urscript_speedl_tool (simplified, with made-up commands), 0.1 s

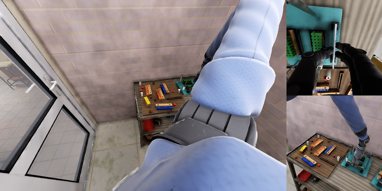R 561 649 783, -2 100 -6, 17 -6 -98, 1, tips 0 -12 176, 15 11 178, -15 11 178. Base. Head -46 44. Camera 735, 0 71 71, 100 0 0

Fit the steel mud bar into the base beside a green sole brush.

speedl(in_tool([-0.004, 0.000, 0.043, 0.02, 0.08, -0.05]), a=5)
rq_move(255)
set_thumb([0.000, 0.000, 0.000])
set_index([0.000, 0.000, 0.000])
set_middle([0.000, 0.000, 0.000])
set_base([0.000, 0.000, 0.00])
set_head([0.00, 0.00])
